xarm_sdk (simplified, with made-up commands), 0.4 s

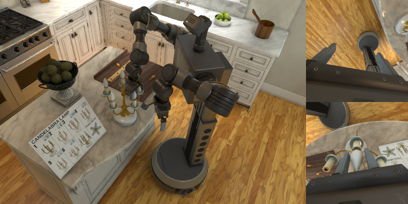R 440 47 308, 1 0 -100, 71 70 0, 41. L 360 361 441, 0 0 -100, 0 -100 0, 110. Base. Camera 582 1066 1341, -17 -67 -73, -98 21 4
right.set_servo_cartesian([439.8, 47.3, 308.0, 179.9, 0.4, 134.7])
right.set_gripper_position(314)
left.set_servo_cartesian([359.8, 361.4, 441.0, 180.0, 0.0, 0.0])
left.set_gripper_position(850)
base.move(0.0, 0.0, 0.0)

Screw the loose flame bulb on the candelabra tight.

right.set_servo_cartesian([440.1, 46.8, 308.4, 179.9, 0.5, 178.7])
left.set_servo_cartesian([360.0, 361.1, 441.1, 180.0, 0.0, 0.0])
